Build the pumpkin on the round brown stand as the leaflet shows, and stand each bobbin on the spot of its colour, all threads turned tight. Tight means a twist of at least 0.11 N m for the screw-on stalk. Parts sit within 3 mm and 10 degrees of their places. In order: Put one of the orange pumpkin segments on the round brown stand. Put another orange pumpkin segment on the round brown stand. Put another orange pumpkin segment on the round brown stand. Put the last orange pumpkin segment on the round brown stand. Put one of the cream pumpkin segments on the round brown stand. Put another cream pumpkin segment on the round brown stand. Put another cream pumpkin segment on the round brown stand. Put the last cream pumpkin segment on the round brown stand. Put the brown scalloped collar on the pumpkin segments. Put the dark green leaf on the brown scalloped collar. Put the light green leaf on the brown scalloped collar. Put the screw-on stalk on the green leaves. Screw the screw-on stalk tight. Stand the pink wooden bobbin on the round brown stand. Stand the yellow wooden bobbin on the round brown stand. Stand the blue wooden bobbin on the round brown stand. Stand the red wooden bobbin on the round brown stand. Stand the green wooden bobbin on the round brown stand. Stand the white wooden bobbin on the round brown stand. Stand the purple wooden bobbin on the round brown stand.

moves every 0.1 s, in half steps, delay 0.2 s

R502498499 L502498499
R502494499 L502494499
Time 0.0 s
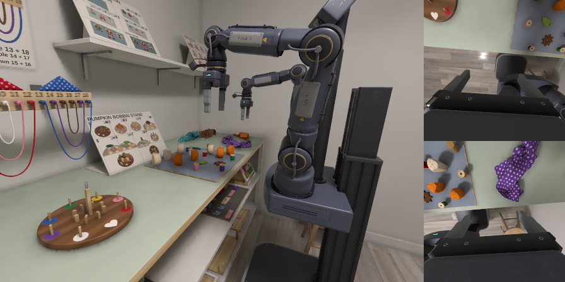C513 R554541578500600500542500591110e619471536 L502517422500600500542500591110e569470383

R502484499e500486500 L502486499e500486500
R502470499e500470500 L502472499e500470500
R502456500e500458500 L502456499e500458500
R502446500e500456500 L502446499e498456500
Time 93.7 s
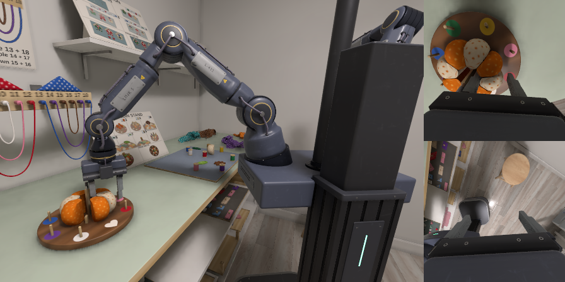C513 R666507516500600500599500512110e664437439 L421583381499600500582501558056e468466405

hold
L502468499
L502434500
L501400502
L506390510
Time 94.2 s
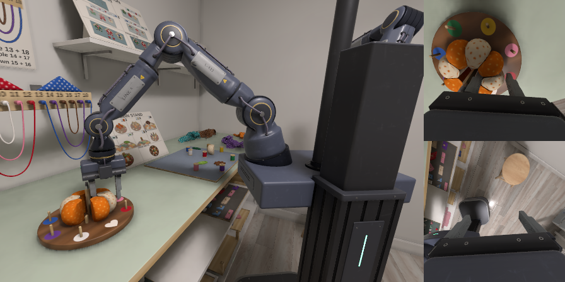C513 R666507516500600500599500512110e664437439 L421582381500600500582500558052e468465405

L517396533
L529416559500498500500
L540444582500496500500
L546470596500496498500
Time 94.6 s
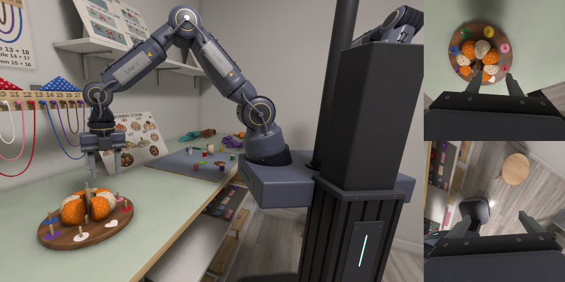C513 R666507516500600500599500512110e664437439 L423561384499600500582501558052e479453408

L549496603500496498500
L549506603500496500500
L550512605500496500500
L549512603502496499500
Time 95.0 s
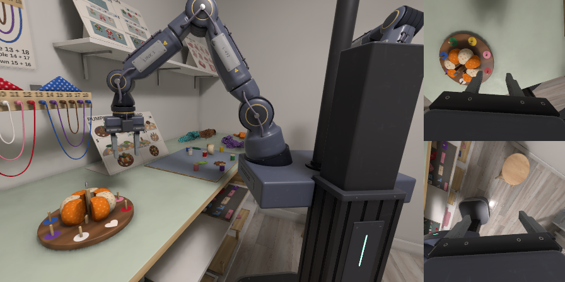C513 R666507516500600500599500512110e664437439 L431554403499600500580501560052e490444412

L549514603502496499500
L550514605500496500500
L549512603500496500500
L549512603
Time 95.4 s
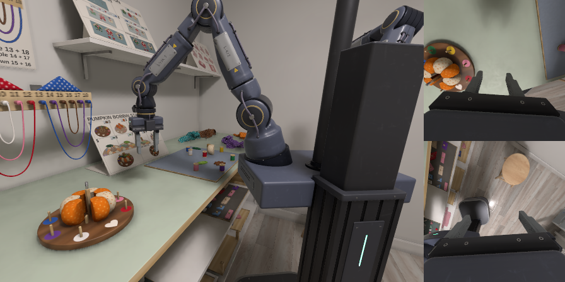C513 R666507516500600500599500512110e664437439 L441557424500600500578500562052e495441415

L551514603502496499500
L550514605
L549512603500494500500
L551512603
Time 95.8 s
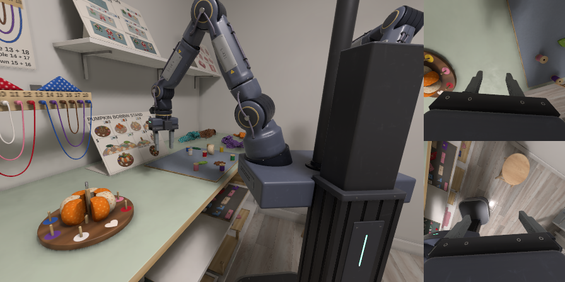C513 R666507516500600500599500512110e664437439 L451560446500600500577501564052e495442419

L549512603502496500500
L549512603502496500500
L549512603502496499500
L551514603500496498500
